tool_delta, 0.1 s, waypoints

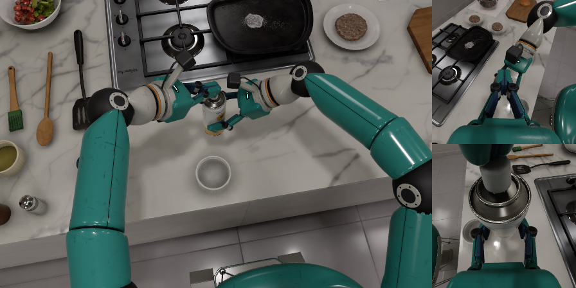R -6 794 371, -80 60 -6, -7 0 100, 51. L -10 668 368, 68 57 47, 57 0 -82, 0. Camera 954, 0 94 35, 100 0 0

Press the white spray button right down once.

R500500498500500500490 L503500488500499499501
